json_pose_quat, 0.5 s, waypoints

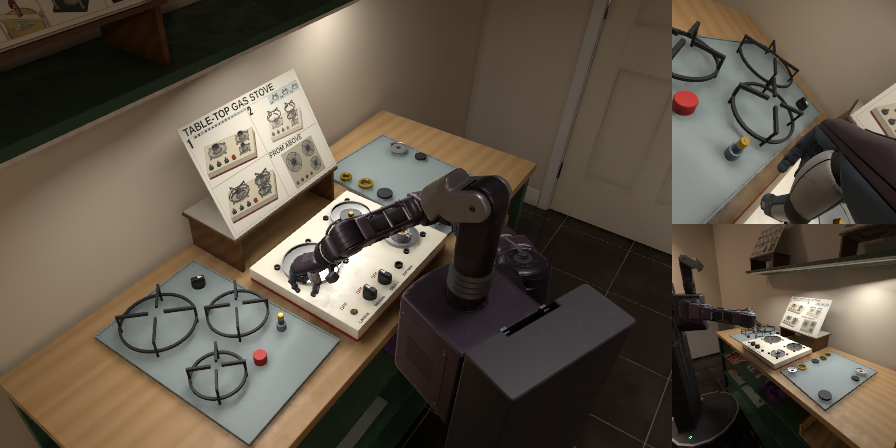R 456 69 906, 0 0 -100, 78 63 0, 15, tips 13 20 104, 13 57 105, 5 37 62, -8 34 55, -18 33 50. Base. Camera -372 504 1873, 65 -41 -64, -53 -85 0
{"arm": {"position": [0.456, 0.069, 0.906], "rotation": [0.001, -0.430, -0.903, 0.001], "gripper": 0.015, "thumb": [0.013, 0.020, 0.104], "index": [0.013, 0.057, 0.105], "middle": [0.005, 0.037, 0.062], "ring": [-0.008, 0.034, 0.055], "little": [-0.018, 0.033, 0.050]}, "base": [0.000, 0.000, 0.000]}

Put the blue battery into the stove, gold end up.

{"arm": {"position": [0.464, 0.132, 0.887], "rotation": [0.003, -0.420, -0.907, 0.000], "thumb": [0.013, 0.020, 0.105], "index": [0.013, 0.058, 0.105], "ring": [-0.008, 0.034, 0.056]}}
